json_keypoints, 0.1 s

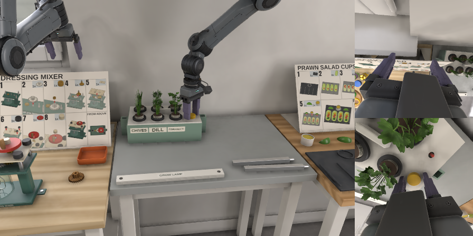R 307 -220 104, 0 0 -100, 76 -65 0, 47. L 357 270 332, 34 0 -94, 0 -100 0, 94. Base. Camera -758 -154 617, 89 -1 -45, 0 -100 1
{"right": {"points": [306.8, -219.7, 224.5, 281.2, -198.3, 104.4, 332.0, -242.1, 104.5]}, "left": {"points": [315.6, 270.4, 445.2, 356.3, 213.3, 332.4, 356.7, 327.3, 332.4]}, "base": [0.0, 0.0, 0.000]}

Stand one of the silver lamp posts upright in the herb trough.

{"right": {"points": [302.4, -224.7, 236.5, 276.8, -203.4, 116.4, 327.6, -247.3, 116.5]}, "left": {"points": [315.5, 270.3, 445.0, 356.2, 213.2, 332.2, 356.6, 327.2, 332.2]}, "base": [0.0, -0.1, 0.000]}
